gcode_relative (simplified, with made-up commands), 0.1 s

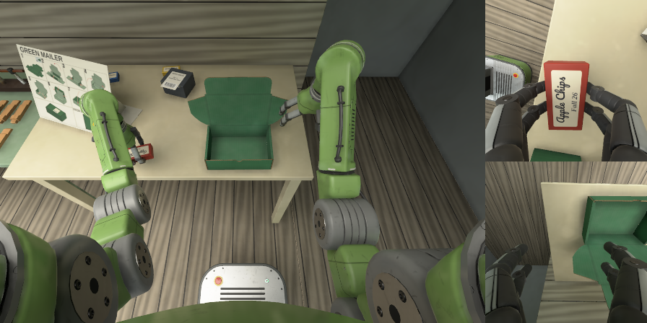R 561 -189 1053, 34 0 -94, -4 100 -1, 117, tips 19 -67 147, 18 67 147, -18 67 147, -18 -67 147. L 543 396 872, 1 0 -100, 96 27 1, 50, tips 18 33 146, 18 -34 146, -18 -33 146, -18 33 146. Base. Head 0 59. Camera 100 1 1556, 51 0 -86, 0 -100 0

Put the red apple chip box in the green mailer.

T1 G91 G1 X0.0 Y0.0 Z0.0 A0.0 B0.0 C0.0 S117.3
T2 G91 G1 X2.3 Y-15.5 Z16.9 A0.1 B0.0 C3.0 S35.7
